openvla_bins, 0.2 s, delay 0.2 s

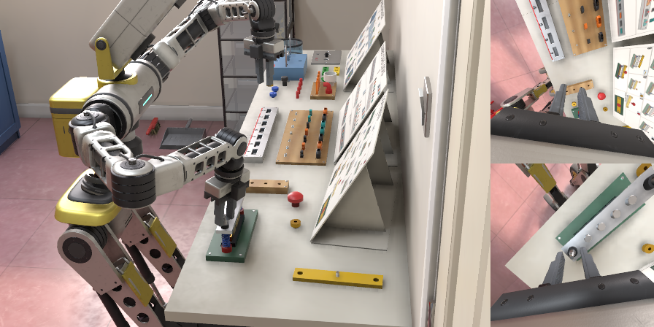R -50 129 1698, -8 84 54, 63 -38 67, 31. L 57 -242 2034, 5 89 45, 77 25 -59, 23. Base. Camera 986, -5 -89 -45

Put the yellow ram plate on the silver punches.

133 119 120 129 148 138 71 128 128 128 128 128 128 53 128 128 128
